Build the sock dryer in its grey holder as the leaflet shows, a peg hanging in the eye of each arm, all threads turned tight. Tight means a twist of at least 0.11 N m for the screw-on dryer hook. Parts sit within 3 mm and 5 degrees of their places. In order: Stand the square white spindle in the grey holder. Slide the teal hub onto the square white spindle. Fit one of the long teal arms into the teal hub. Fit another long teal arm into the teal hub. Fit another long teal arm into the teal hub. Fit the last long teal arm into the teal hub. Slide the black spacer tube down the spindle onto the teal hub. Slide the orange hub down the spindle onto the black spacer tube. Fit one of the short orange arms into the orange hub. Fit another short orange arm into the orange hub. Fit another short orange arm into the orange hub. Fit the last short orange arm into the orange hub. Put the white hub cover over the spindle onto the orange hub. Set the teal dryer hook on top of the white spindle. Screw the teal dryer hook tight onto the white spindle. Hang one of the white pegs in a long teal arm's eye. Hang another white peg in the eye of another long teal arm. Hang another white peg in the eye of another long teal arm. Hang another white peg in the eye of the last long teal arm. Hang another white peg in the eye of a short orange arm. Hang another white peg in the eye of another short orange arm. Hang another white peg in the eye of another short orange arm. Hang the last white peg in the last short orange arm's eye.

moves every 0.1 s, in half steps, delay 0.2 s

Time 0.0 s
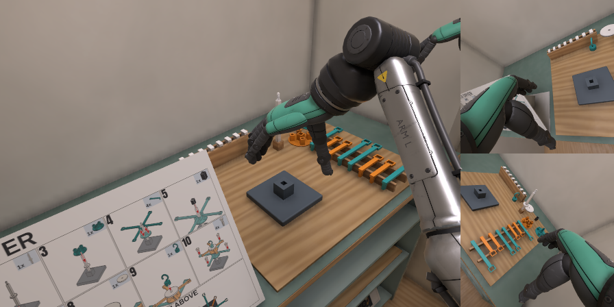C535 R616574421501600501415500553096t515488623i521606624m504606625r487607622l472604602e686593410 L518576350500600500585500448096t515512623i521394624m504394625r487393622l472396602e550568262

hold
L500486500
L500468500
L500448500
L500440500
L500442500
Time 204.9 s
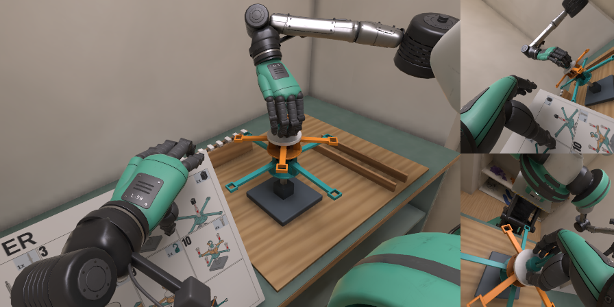C535 R522583391500600499539499408037t515521624i521573626m504573625r488573622l472575610e587545391 L474575332501574567463563432096t515512623i521394624m504394625r487393622l472396602e486613232

hold
Rt500501500i500498500m500499500r500499500l500501499
R500500500500502500500t500506500i500493500m500495500r500495500l500497500
Rl500496500
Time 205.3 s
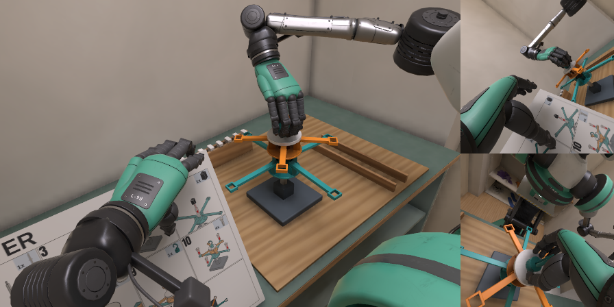C535 R522583391501600499541499409037t515521624i521573626m504573625r488573622l472575610e586545391 L474575333501574567463563432096t515512623i521394624m504394625r487393622l472396602e486613232

R502500501500502500500t500505500i500493500m500495500r500495500l500495500
R502498501500502500500t500504500i500493500m500495500r500495500l500495500
R500498500500504500500t500499500i500498500m500495500r500495500l500495500
R501500498500506500500m500495500r500495500l500495500
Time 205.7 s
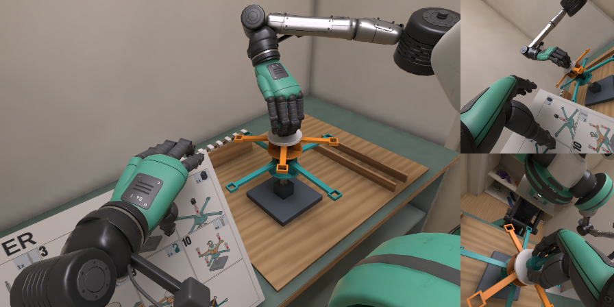C535 R522583392501600499539499408026t515526625i521565626m504567625r488567622l472570609e586545391 L474575332501574567463563432096t515512623i521394624m504394625r487393622l472396602e486613232

R501500498500512500500t500504499i499495499m500499500r500493500l500493500e513496504
R500500500500526500500t501512497i499492498m501499499r500494500l500493500
R500500500500564500500t501514497e555490524
R500500500500600500500t502514497i500492498m500498499
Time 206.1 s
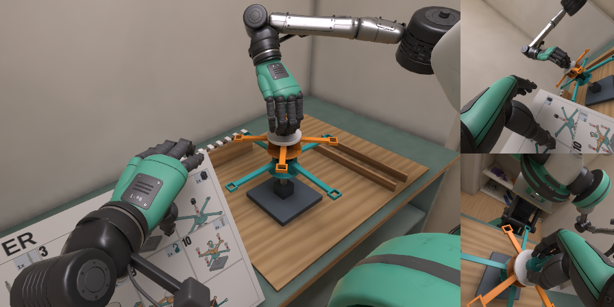C535 R522583391501600499531499405024t514525624i521563626m504565626r488560622l472563609e588545392 L474575332501574567463563432096t515512623i521394624m504394625r487393622l472396602e486613232

R500500500500620500500t502515497i500491498m500496499
R500498500500624500500t503516496i499490497m500495498
R498500499499626502500t503517495i499488496
R498500499499624502500t503517495
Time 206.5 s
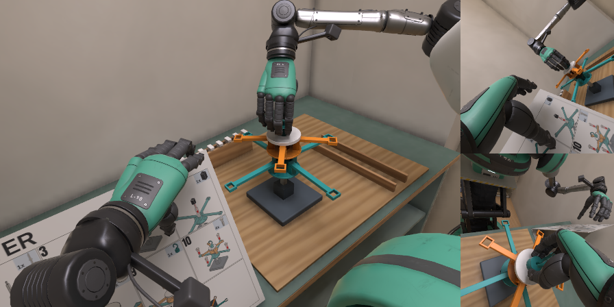C535 R522583391502600500458501409023t514527624i522564626m504566625r488558622l472560609e608543398 L474575332501574567463563432096t515512623i521394624m504394625r487393622l472396602e486613232

R498500499499620502500e591456485
R498498499499616502500
R498498499501612503500
R498500499502606501500e518412449
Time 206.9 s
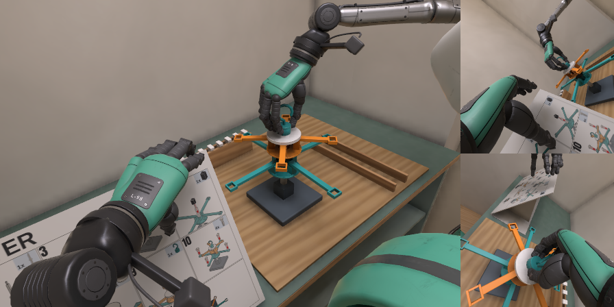C535 R522584391502600499404501471022t515527624i522563626m504566625r488558622l472560609e626535396 L474575332501574567463563432096t515512623i521394624m504394625r487393622l472396602e486613232

R498500499502604501500
R498500499502604501500
R499500502503606499500e454438452
R499500502501612498500e438480485
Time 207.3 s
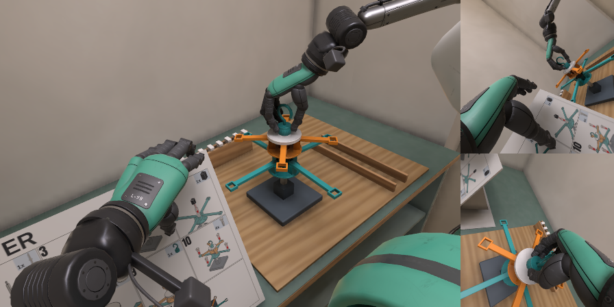C535 R521584391501600499409501542022t515527624i522563626m504566625r488558622l472560609e626518385 L474575332501574567463563432096t515512623i521394624m504394625r487393622l472396602e486613232

R499500504501620498500e418496493
R498500506503624499500e399498487
R499500504503624497500
R500500500503626499500e389508473
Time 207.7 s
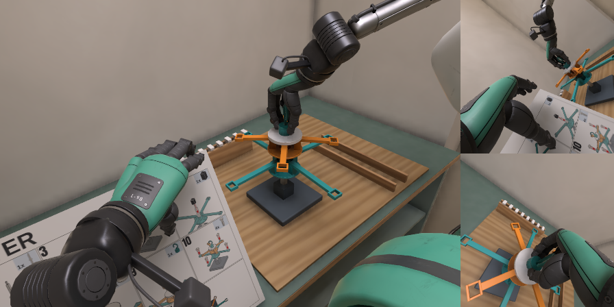C535 R521584392500600498467502594022t515527624i522563626m504566625r488558622l472560609e612515382 L474575333501574567463562431096t515512623i521394624m504394625r487393622l472396602e486613232

R502500501503626499500e393524479
R504500501501626496500
R504500501501624496500e408526467
R504498501501624496500
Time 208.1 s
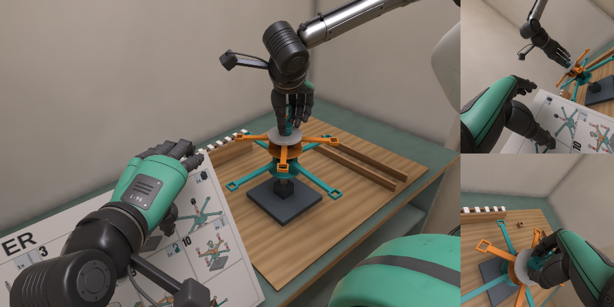C535 R521584392499600499550501587022t515527624i522563626m504566625r488558622l472560609e592518378 L474575332501574567463563432096t515512623i521394624m504394625r487393622l472396602e486613232

R503498499501616498500
R503498499501578498500
hold
hold
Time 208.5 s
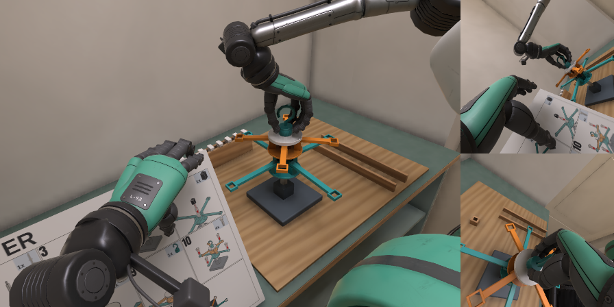C535 R522584392500600499596500530022t515527624i522563626m504566625r488558622l472560609e579525374 L474575332501574567463563431096t515512623i521394624m504394625r487393622l472396602e486613232

R503498499500500500500t504517495i499488496
hold
hold
R500498500500498500500t501508498i499493498m500497499
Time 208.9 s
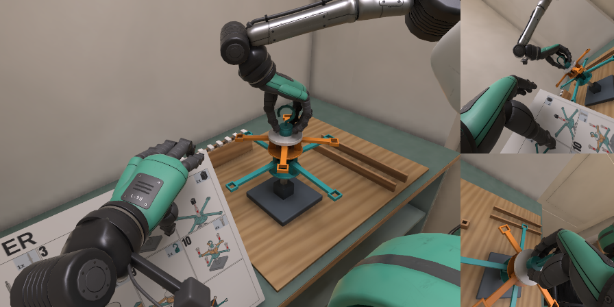C535 R522584392500600499596500527022t516527624i522564626m504565625r488558622l472560609e579525374 L474575332501574567463563432096t515512623i521394624m504394625r487393622l472396602e486613232

Rt499500500i500499500m500500501
R500498500500494500500t499499500i500501500m500501500r500501500l500501500
R500498500500482500500t499499500i500502500m500502500r500502500l500502500
R500500500500444500500t500499500i500502500m500503500r500503500l500503500
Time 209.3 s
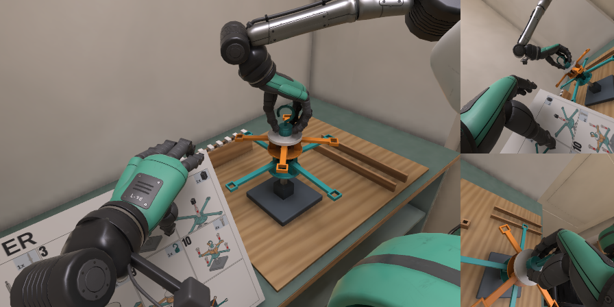C535 R522583392500600499596500529025t516525624i522565626m504566626r488558622l472560609e579525374 L474575332501574567463563432096t515512623i521394624m504394625r487393622l472396602e486613232

R500500500500404500500t500498500i500502500m500503500r500504500l500504500
R499500497500380500500t500493500i500508500m500506500r500510500l500509500e568462517
R499498497500374500500t500495500i500507499m500504500r500513500l500512500
R499500497499374502500t500497500r500510500e591478531
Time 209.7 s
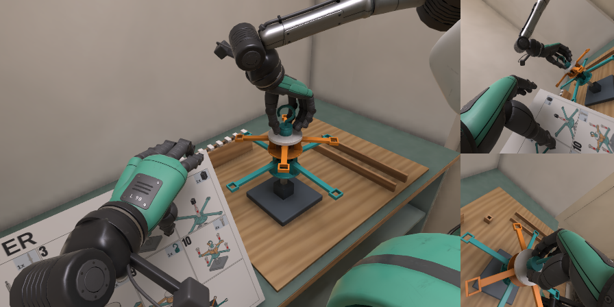C535 R521584392501600499566500575031t515523624i522568626m504570626r488563622l472565609e587520377 L474575332501574567463563432096t515512623i521394624m504394625r487393622l472396602e486613232

R499500497499376502500
R499500497499376502500t500501500i499500500
R499498497499374502500e608530549
R501500498499374502500
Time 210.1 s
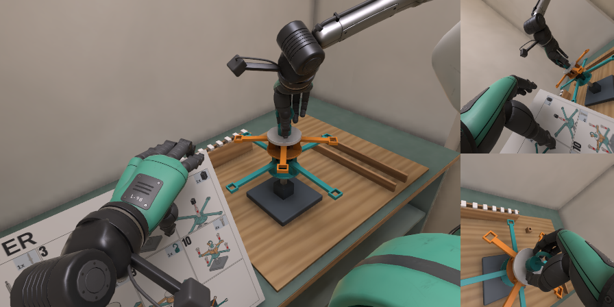C535 R521584391501600499474501597038t515520624i521573625m504573626r488573622l472575609e606518384 L474575332501574567463563432096t515512623i521394624m504394625r487393622l472396602e486613232

R503500499499376502500e598556543
R503500499497382501500
R500498500497388501500
R499498502497394503500
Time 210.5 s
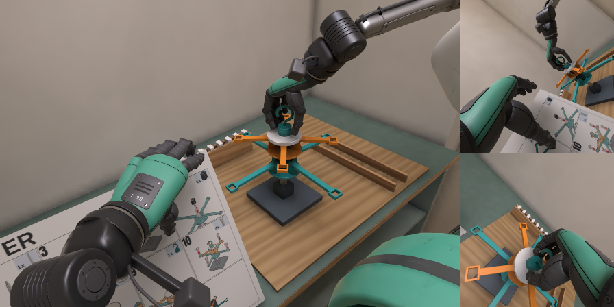C535 R521584391502600500415501553037t515521624i521573626m504573626r488573622l472575609e625528393 L474575332501574567463563432096t515512623i521394624m504394625r487393622l472396602e486613232

R500500500497396503500e504600539
R502500501497394501500e480610538 Le497502501
R503504503497388501500
R501500503497382501500
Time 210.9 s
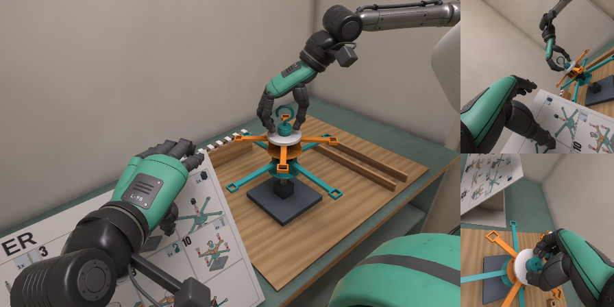C535 R521584390501600501402501483037t515521624i521573626m504573626r488573622l472575609e627547400 L474575332501574567463563432096t515512623i521394624m504394625r487393622l472396602e486614232

R502500501496378499500
R503500499496376499500e393518494
R503500499496374499500e385498480
R501500498498388499500
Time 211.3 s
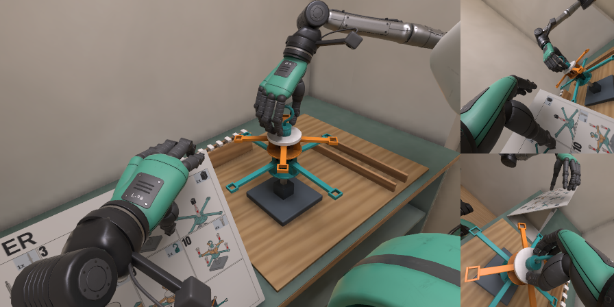C535 R522583391500600500447500415037t515521624i521573626m504573626r488573622l472575609e611555402 L474575332501574567463563432096t515512623i521394624m504394625r487393622l472396602e486614232

R501500498499432497500
R501500498499474497500
hold
hold
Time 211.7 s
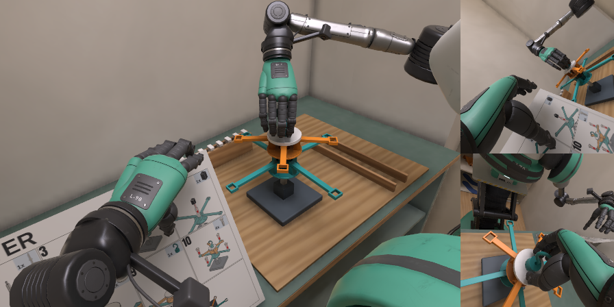C535 R522583391500600499496499400037t515521624i521573626m504573626r488573622l472575609e597554398 L474575332501574567463563432096t515512623i521394624m504394625r487393622l472396602e486613232

hold
hold
hold
R500500500
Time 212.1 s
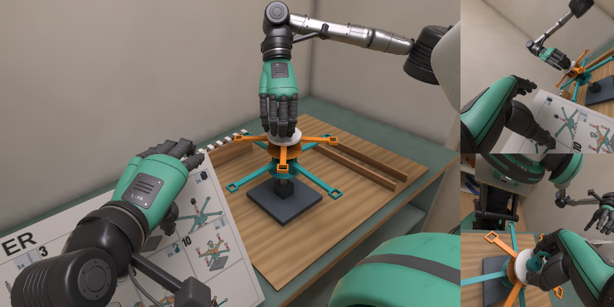C535 R522583391500600499496499400037t515521624i521573626m504573626r488573622l472575609e596554398 L474575332501574567463563432096t515512623i521394624m504394625r487393622l472396602e486613232

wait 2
Rt500504500i500496500m500496500r500496500l501496500
R501500498500502500500t500505500i500495500m500494500r500495500l501495500
Ri500494500r500495500
R500500500500502500500t500504500i500494500m500494500r500495500l500495500
R500500500500502500500t499504500i500494500m500494500r500495500l500495500
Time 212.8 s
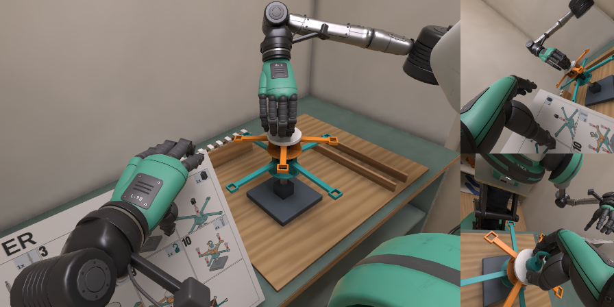C535 R522584391501600499495499400029t515524624i521569626m504568626r488569622l473571609e597555398 L474575332501574567463563432096t515512623i521394624m504394625r487393622l472396602e486613232

R500500500500506500500t499499500i500497500m500494500r500495500l500495500
R500500500500514500500t500506499i500497499m500499499r500494500l500494500
R500500500500528500500t502519494i500492497m501497497e527494508
R500500500502564501500t504531489i500487495m501495496
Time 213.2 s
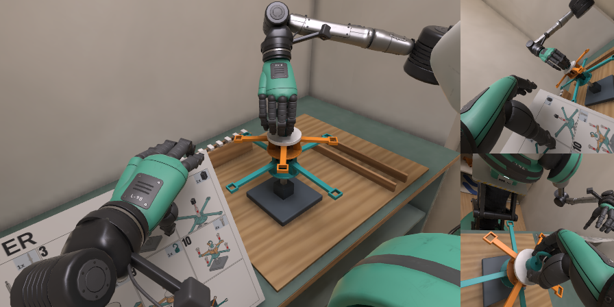C535 R522584391501600499492499400026t515524625i521565626m504563626r488563622l473566609e598555398 L474575332501574567463563432096t515512623i521394624m504394625r487393622l472396602e486613232

R500500500502600501500t504531488i500485494m501492496
R500498500500620500500t504529489i499483494m500490496r500499500l500499500e613488515
R499498497497624501500
R497496497499622502500t504527490e588460494
